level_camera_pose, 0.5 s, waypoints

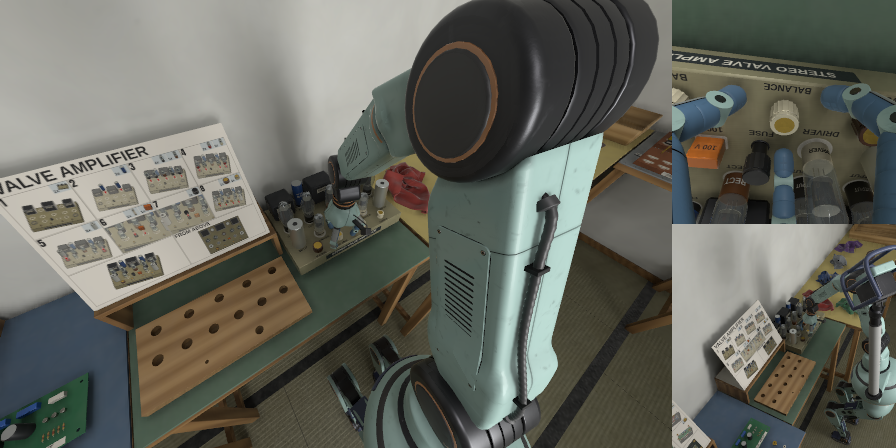R 12 550 420, -6 100 6, -98 -4 -18, 65, tips 0 -40 146, 35 20 147, -35 20 146. Base. Camera 629, 0 77 64, 100 0 0
R503638355494600506402496482065t500500500i500500500m500500500 B500500500

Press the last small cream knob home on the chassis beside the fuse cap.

R506618353495600505401496483065i501501500m499501500
